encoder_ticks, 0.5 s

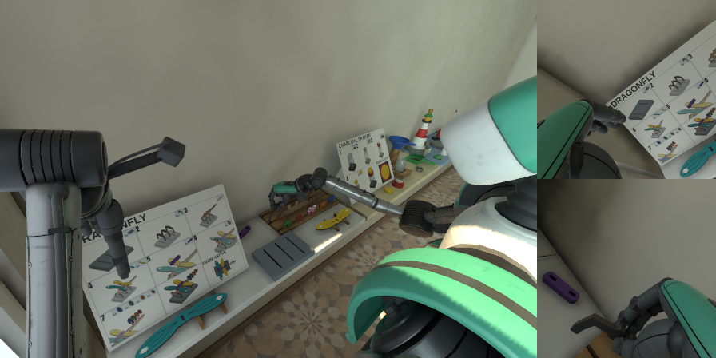R joints 38 24 -33 86 32 -54 5, 619 -113 906, 20 7 -98, 89 41 21, 1, tips 15 39 125, 23 56 126, 6 55 125, -10 41 57, -22 41 51. L joints 25 71 21 113 75 -101 15, 410 427 1204, 0 0 -100, -100 0 0, 96, tips 15 12 123, 21 -106 124, 4 -106 125, -13 -107 122, -28 -104 102. Torso joints 312. Base. Camera 54 424 1498, 65 -56 -51, -63 -77 4
2475,2322,1669,3029,2416,1431,2107,1,15,39,125,23,56,126,6,55,125,-10,41,57,-22,41,51,2327,2851,2291,3335,2896,896,2223,96,15,12,123,21,-106,124,4,-106,125,-13,-107,122,-28,-104,102,312,0,0,2048

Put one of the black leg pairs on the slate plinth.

2504,2344,1629,3050,2640,1377,1883,0,16,53,120,23,50,123,6,49,123,-10,43,55,-21,41,51,2327,2851,2291,3335,2896,897,2223,96,15,12,123,21,-106,124,4,-106,125,-13,-107,122,-28,-104,102,312,0,0,2048
